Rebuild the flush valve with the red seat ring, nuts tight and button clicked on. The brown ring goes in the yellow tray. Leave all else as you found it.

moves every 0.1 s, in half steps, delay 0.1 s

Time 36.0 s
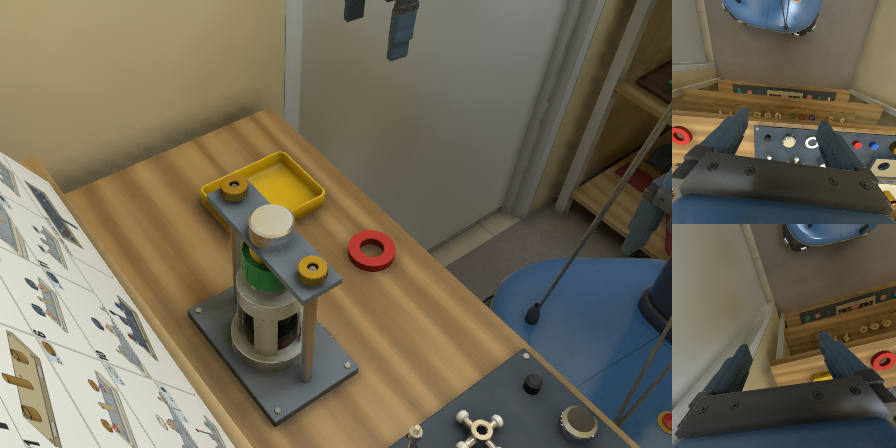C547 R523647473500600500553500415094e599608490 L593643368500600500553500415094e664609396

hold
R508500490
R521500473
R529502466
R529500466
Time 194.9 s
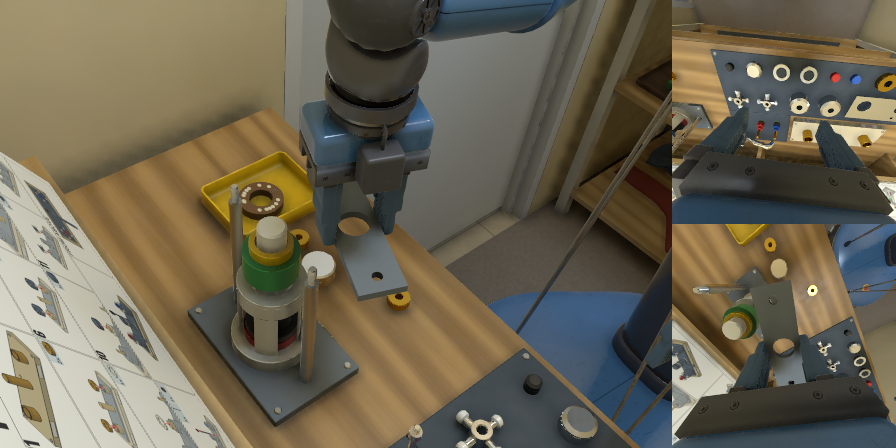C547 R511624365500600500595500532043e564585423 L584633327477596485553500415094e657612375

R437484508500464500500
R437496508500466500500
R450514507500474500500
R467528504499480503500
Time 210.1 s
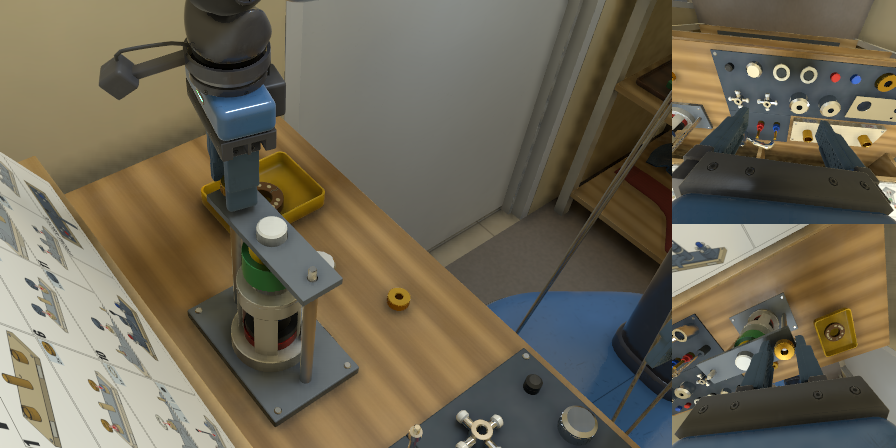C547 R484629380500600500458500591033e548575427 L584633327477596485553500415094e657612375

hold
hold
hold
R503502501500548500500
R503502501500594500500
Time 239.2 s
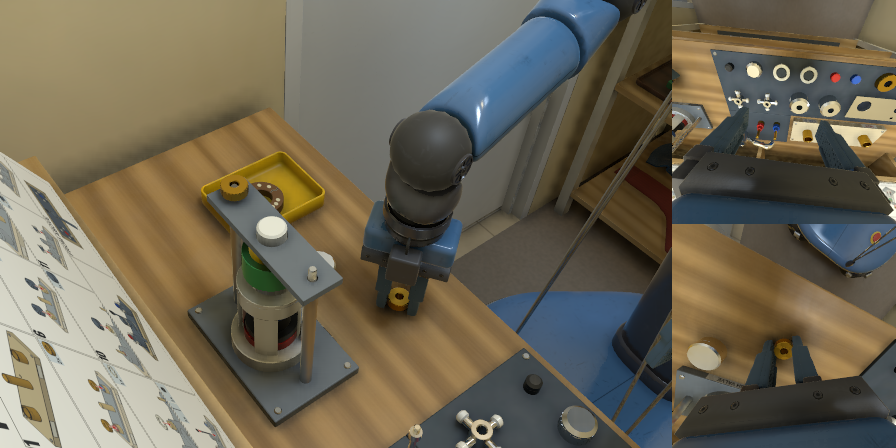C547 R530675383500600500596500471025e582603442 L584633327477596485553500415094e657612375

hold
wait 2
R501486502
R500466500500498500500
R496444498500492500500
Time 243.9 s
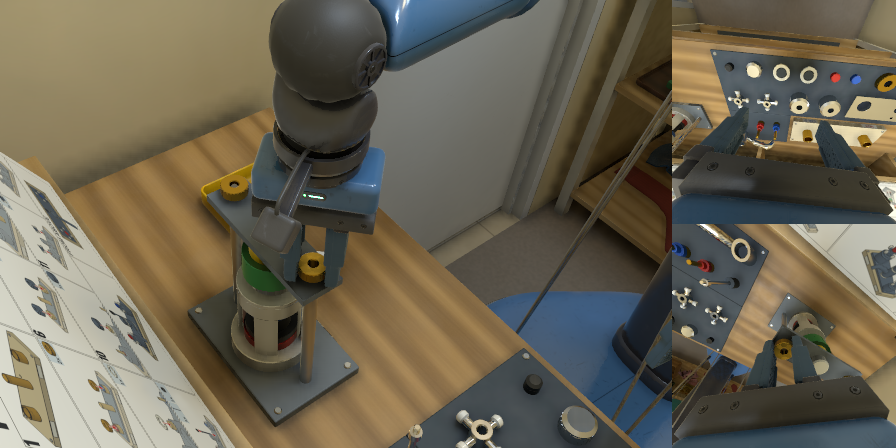C547 R503629355500600500403500524024e557572415 L584633327477596485553500415094e657612375

hold
hold
R500500500500492500500
R500500500500454500500
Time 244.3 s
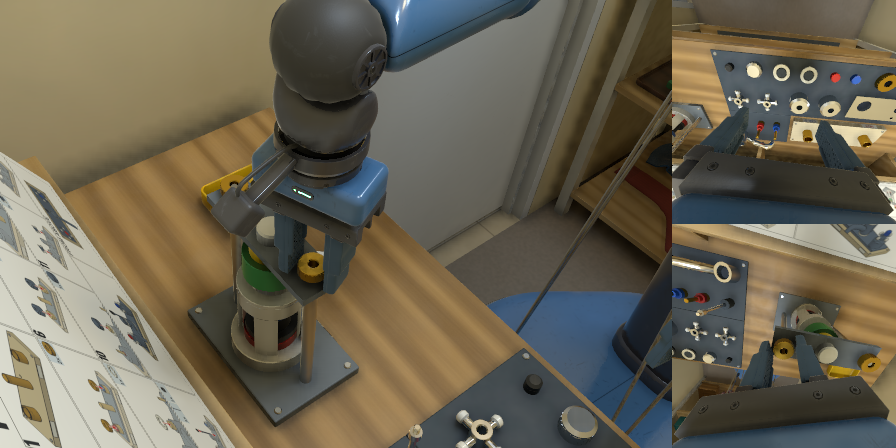C547 R504630356500600500413500549033e557572415 L584633327477596485553500415094e657612375

R499500498500412500500
R500500500500394500500
R500500500500392500500
R500500500500392500500
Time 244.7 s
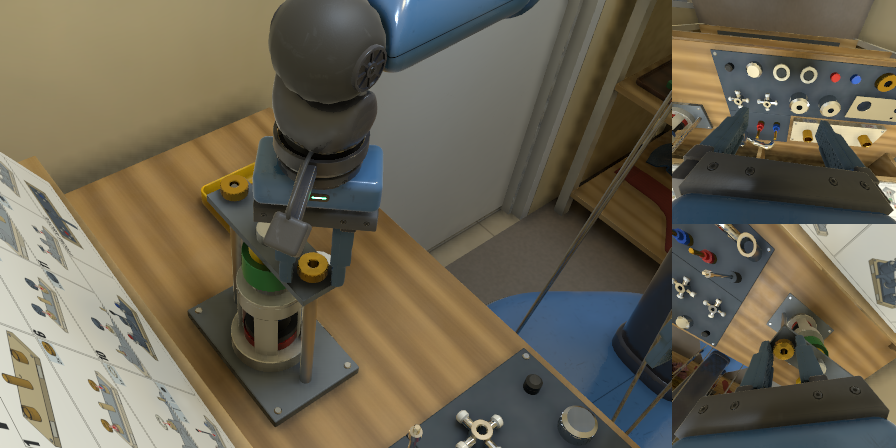C547 R503630356500600500400500495033e557572415 L584633327477596485553500415094e657612375

R500500500500392500500
R500500500500392500500
R500500500500390500500
R501500502500390500500
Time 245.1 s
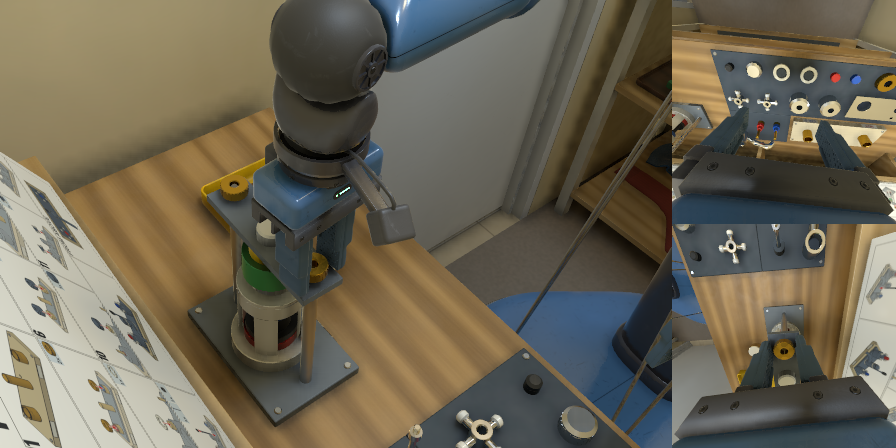C547 R503630355500600500436500423033e557572415 L584633327477596485553500415094e657612375

R501502502500392500500
R500502500500392500500
R500500500500392500500
R500500500500392500500
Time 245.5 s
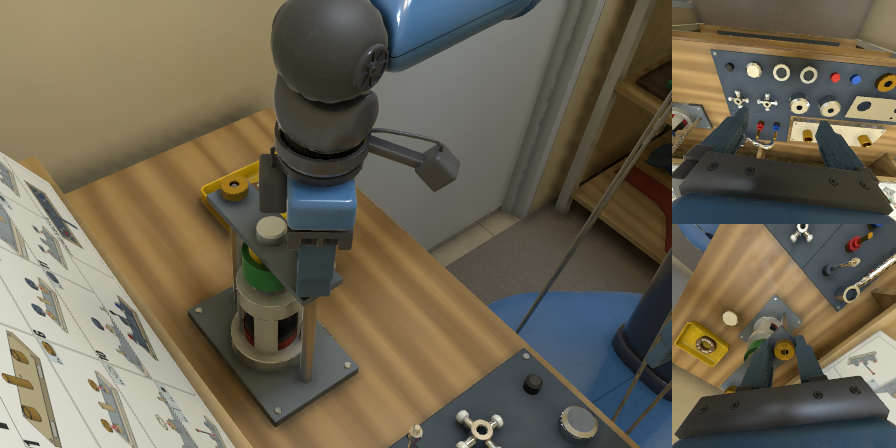C547 R503630356500600500515500401033e557572415 L584633327477596485553500415094e657612375

R500500500502390499500
R500500500502390499500
R502500499500392500500
R503502501500392500500
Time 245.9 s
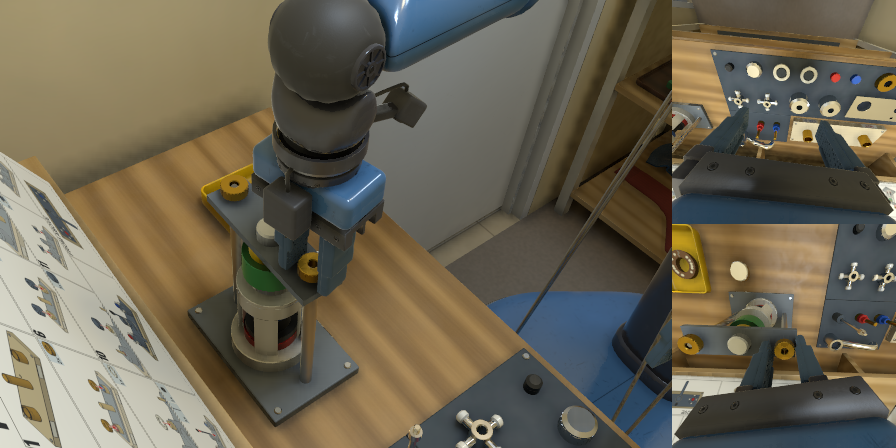C547 R503629355500600500584500445033e557571415 L584633327477596485553500415094e657612375

R501500502500392500500
R500500500500392500500
R500500500500390500500
R500500500500390500500
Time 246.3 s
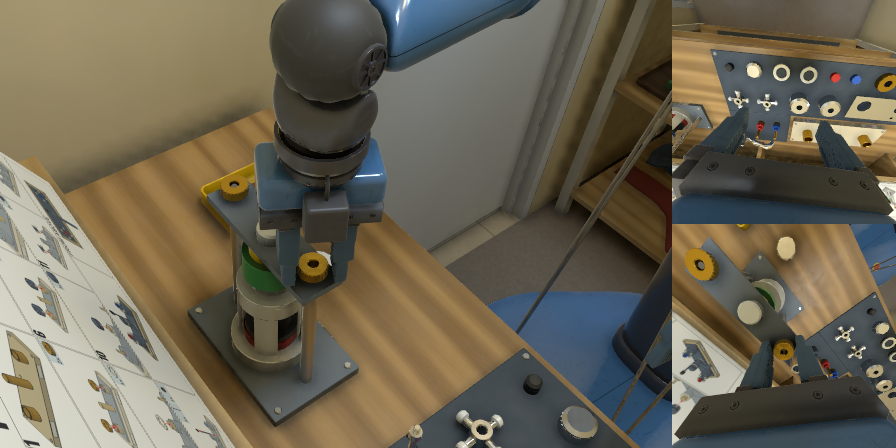C547 R503630356500600500597500525033e557572415 L584633327477596485553500415094e657612375

R500502500500392500500
R500502500500392500500
R501500502500390500500
R501500502500392500500
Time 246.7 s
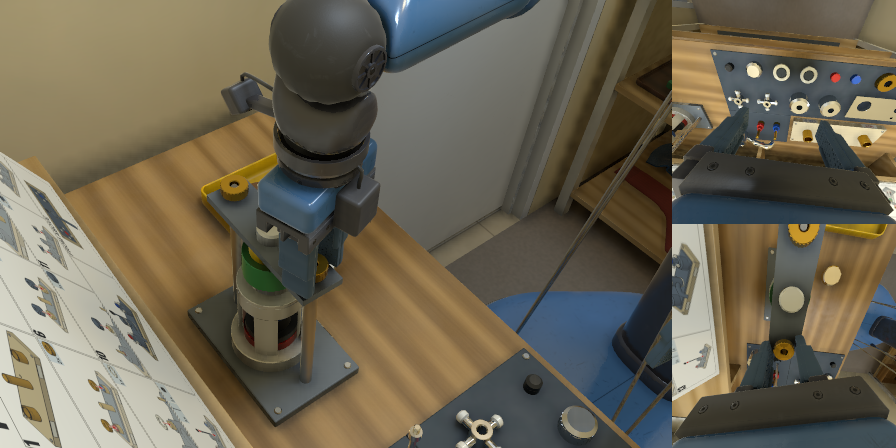C547 R503630355500600500546500589033e557572415 L584633327477596485553500415094e657612375

R500500500500392500500
R500500500500390500500
R500500500500398500500
R500502500500438500500
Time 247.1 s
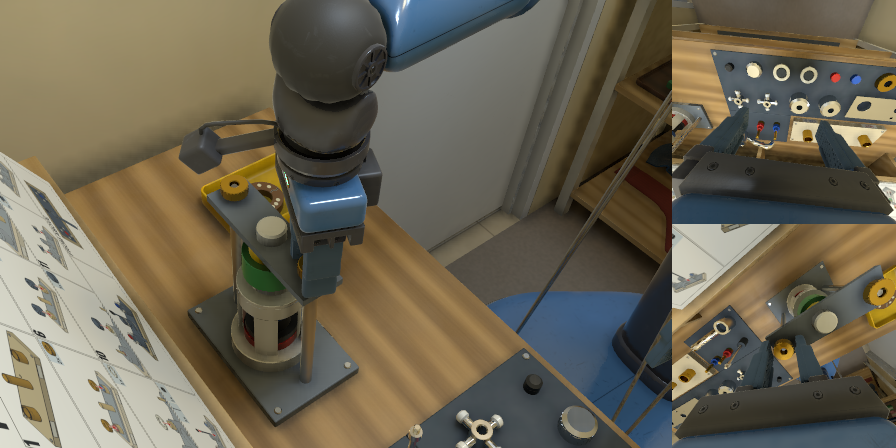C547 R503629356500600500465500594033e557572415 L584633327477596485553500415094e657612375

hold
hold
R500500500500500500481
hold
hold
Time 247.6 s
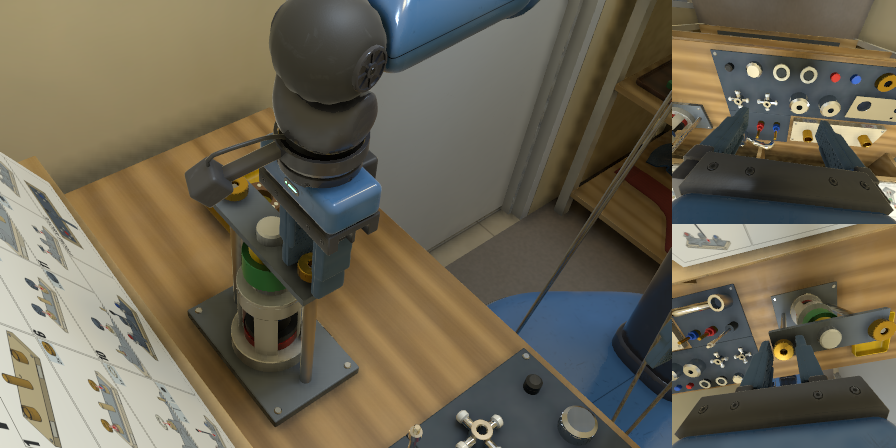C547 R503630355500600500441500580033e557571415 L584633327477596485553500415094e657612375

hold
R501500502
hold
hold
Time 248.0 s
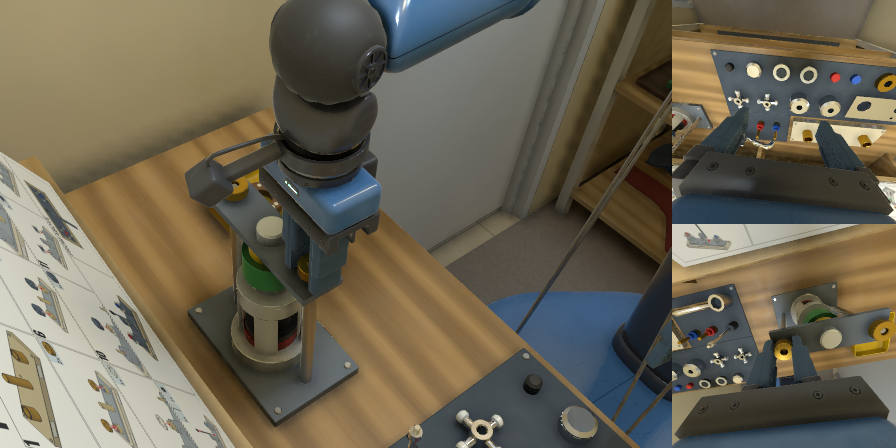C547 R503630355500600500441500580024e557572415 L584633327477596485553500415094e657612375

hold
hold
R501500502500546500500
R501500502500594500500
R501500502500608500500
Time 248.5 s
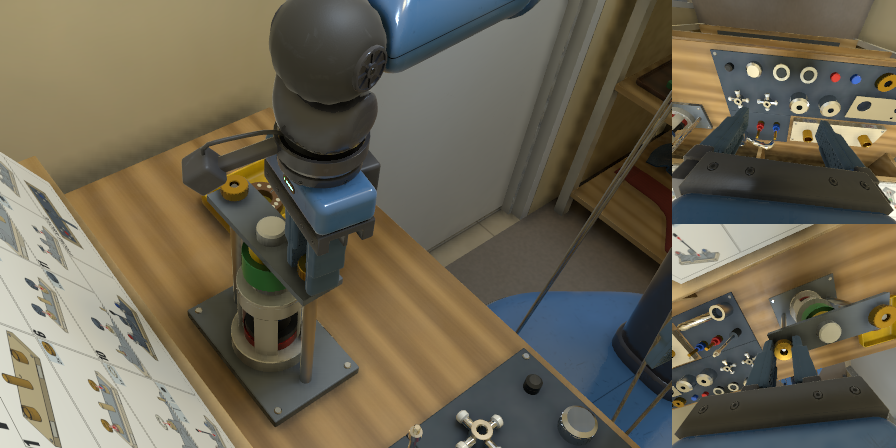C547 R503630355500600500462500593024e557572415 L584633327477596485553500415094e657612375

R501500502500608500500
R501500502500608500500
R501500502500608500500
R501500502500608500500
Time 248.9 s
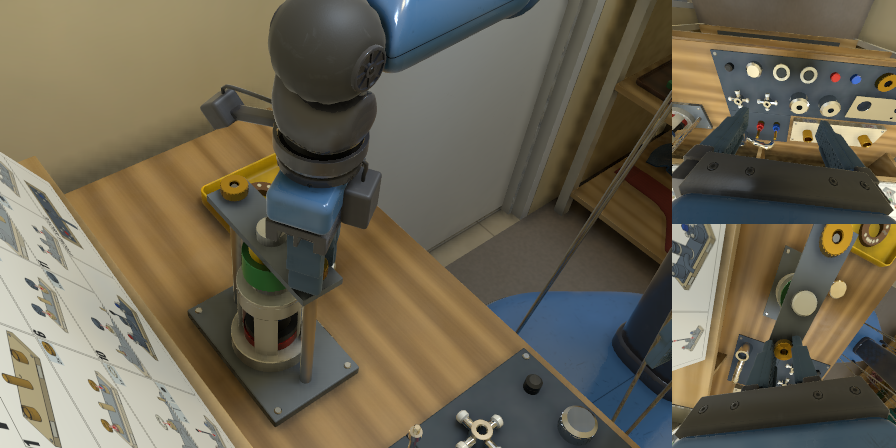C547 R503630355500600500543500590024e557572415 L584633327477596485553500415094e657612375

R501500502500610500500
R501500502500610500500
R501500502500608500500
R500500500500608500500
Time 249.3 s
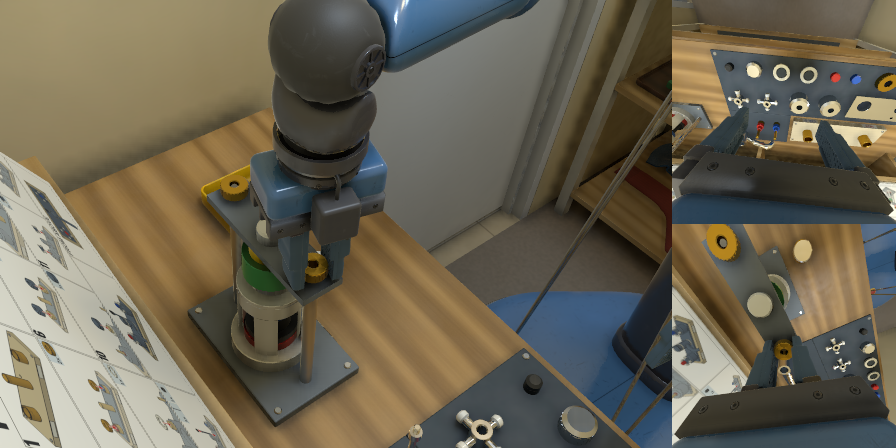C547 R503630355500600500596500528024e557572415 L584633327477596485553500415094e657612375

R500500500500608500500
R500500500500610500500
R500498500500610500500
R500498500500608500500
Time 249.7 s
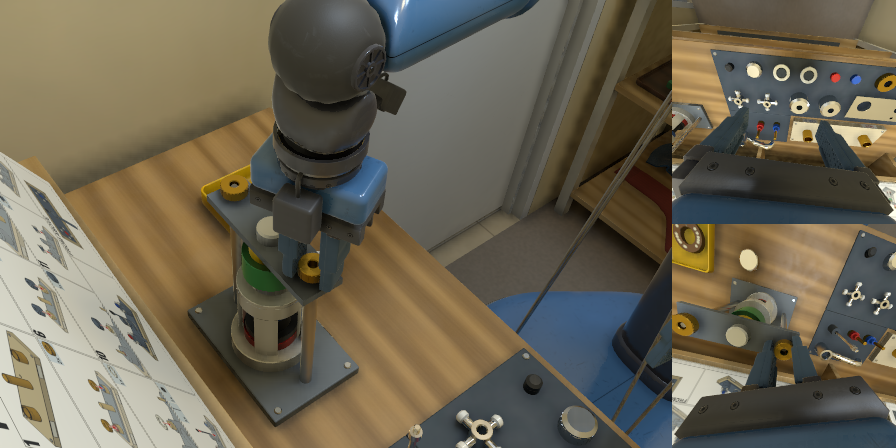C547 R503630355500600500585500448024e557572415 L584633327477596485553500415094e657612375

R500498500500608500500
R501498502500610500500
R501498502500610500500
R501498502500608500500
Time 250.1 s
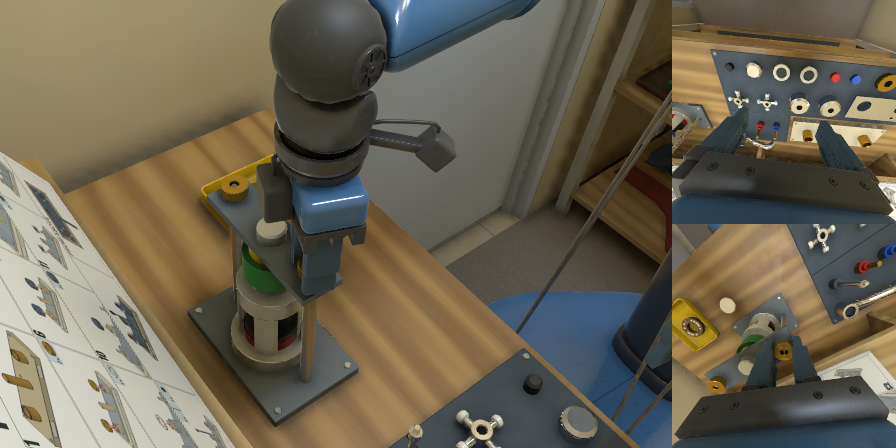C547 R503630355500600500518500402024e557572415 L584633327477596485553500415094e657612375

R500498500500608500500
R500498500500610500500
R501498502500610500500
R501498502500608500500
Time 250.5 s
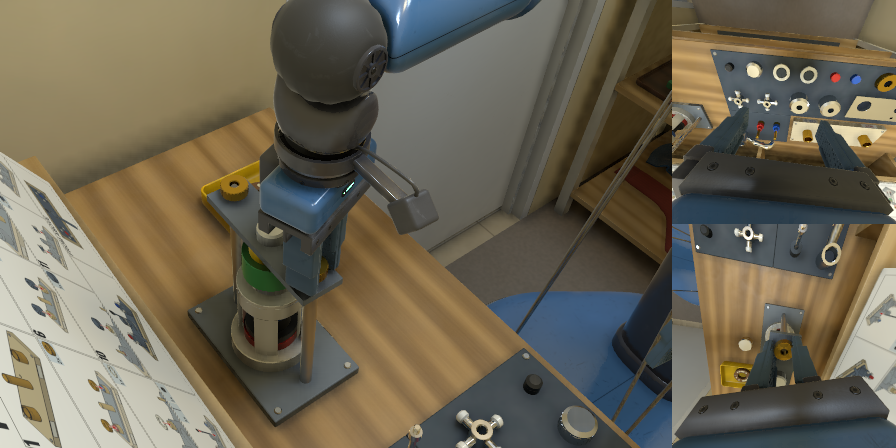C547 R503630355500600500439500421024e557572415 L584633327477596485553500415094e657612375

R501498502500608500500
R501498502500608500500
R501498502500608500500
R501498502500610500500
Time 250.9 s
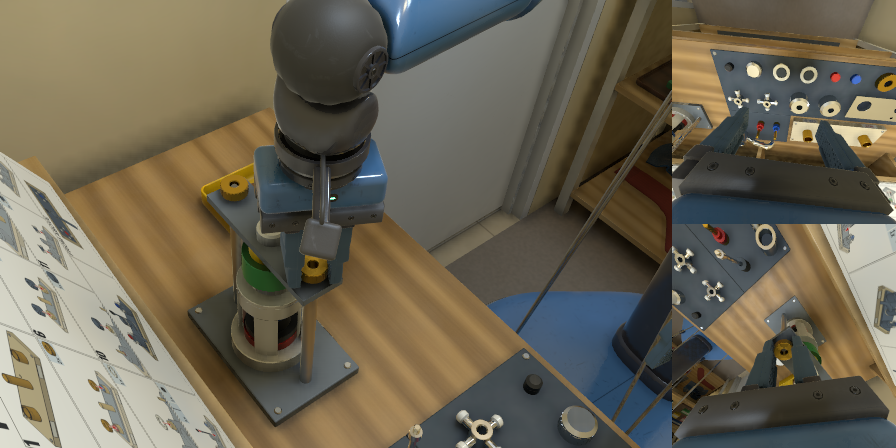C547 R503630355500600500400500492024e557572415 L583633327477596485553500415094e657612375

R501498502500602500510
R501498502500562500508
R501498502500520500500
hold
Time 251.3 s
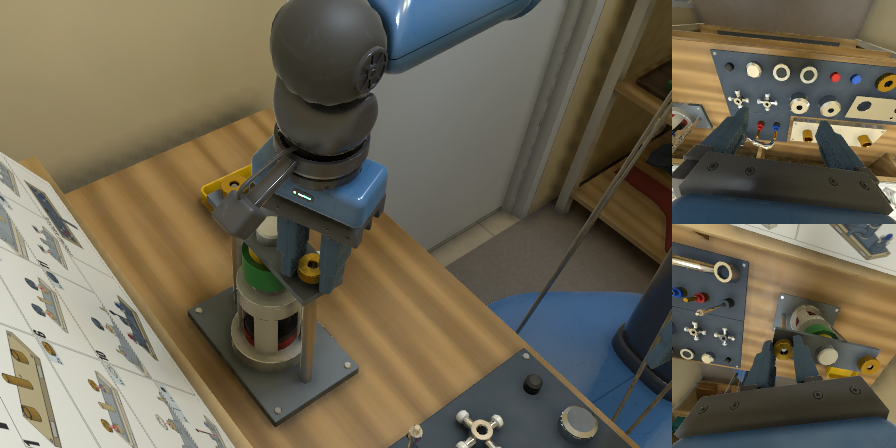C547 R503630355500600500413500549034e557572415 L583633327477596485553500415094e657612375

R501500502500492500500
R500502500500454500500
R500502500500412500500
R500500500500394500500
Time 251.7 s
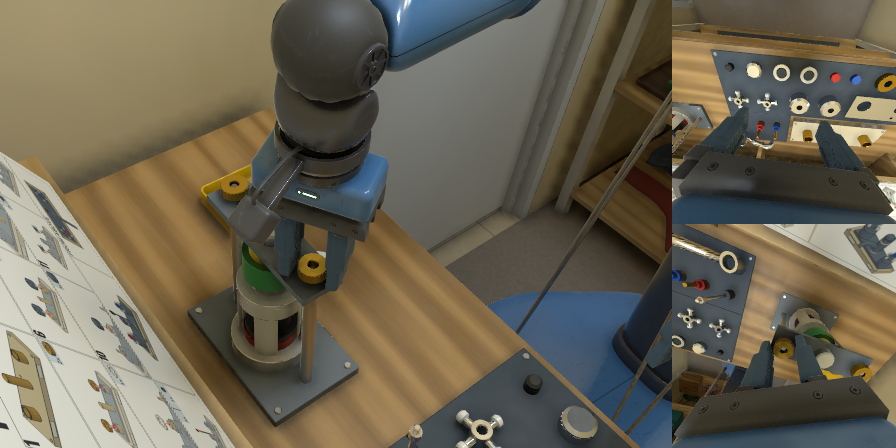C547 R503630356500600500404500526032e557572415 L584633327477596485553500415094e657612375

R500500500500392500500
R500500500500392500500
R500500500500392500500
R501500502500390500500
